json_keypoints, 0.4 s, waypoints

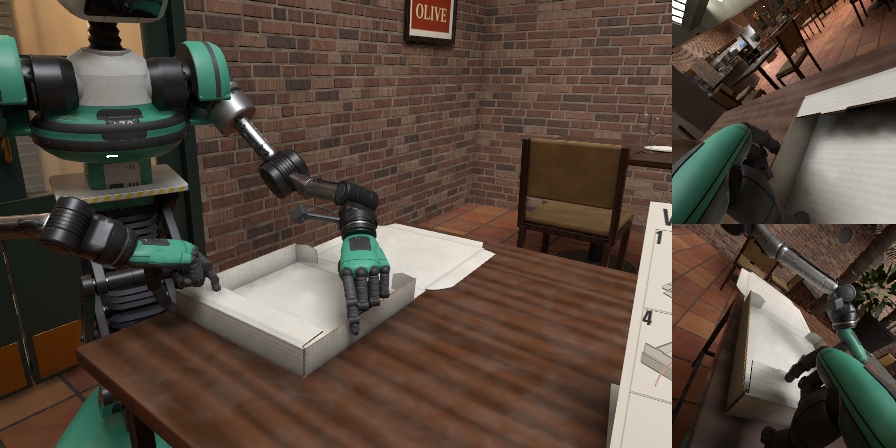R 499 1 829, 2 30 -95, 2 95 31, 36, tips 16 13 124, 13 89 125, 5 40 64, -10 38 59, -21 38 54. L 681 200 809, 25 -14 -96, -81 51 -29, 46, tips 16 -5 124, 16 -88 126, 6 -44 74, -10 -40 66, -21 -39 59. Base. Camera 1228 -199 1182, -79 53 -30, 56 83 0
{"right": {"points": [496.5, -35.4, 943.7, 498.6, -25.4, 820.9, 499.9, 27.9, 838.0], "thumb": [16.0, 13.3, 124.4], "index": [12.9, 88.6, 125.5], "middle": [5.2, 40.0, 64.0], "ring": [-9.9, 37.9, 58.9], "little": [-21.1, 37.7, 54.5]}, "left": {"points": [651.5, 217.3, 924.0, 654.6, 216.7, 799.6, 707.9, 183.4, 818.4], "thumb": [15.6, -5.2, 123.8], "index": [16.0, -87.8, 125.8], "middle": [6.2, -43.7, 74.4], "ring": [-10.0, -40.1, 66.2], "little": [-21.1, -39.4, 59.5]}, "base": [0.0, 0.0, 0.000]}

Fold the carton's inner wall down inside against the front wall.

{"right": {"points": [499.8, -35.9, 932.8, 501.1, -20.7, 812.0, 502.0, 19.0, 824.1], "thumb": [16.0, 13.4, 124.4], "index": [14.3, 81.2, 126.0], "middle": [5.3, 40.5, 64.0], "ring": [-10.2, 38.3, 59.2], "little": [-21.0, 37.7, 54.9]}, "left": {"points": [649.1, 217.6, 900.1, 649.2, 218.1, 774.3, 710.3, 179.7, 796.9], "thumb": [17.9, 3.4, 123.7], "index": [15.0, -90.8, 125.8], "middle": [6.2, -43.7, 73.9], "ring": [-10.3, -40.2, 66.2], "little": [-21.5, -39.2, 59.4]}, "base": [0.1, 0.0, 0.000]}
